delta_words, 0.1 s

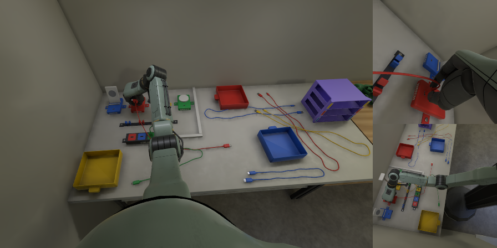R -270 663 670, -9 97 24, -99 -11 9, 0, tips 18 43 148, 23 70 150, 8 54 75, -14 52 67. Base. Head -17 51. Camera 721, 0 78 62, 100 0 0

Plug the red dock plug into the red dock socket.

R right 1 down 5 near 1 cw 1t504521492i503479492m500500500r500500500 E501500
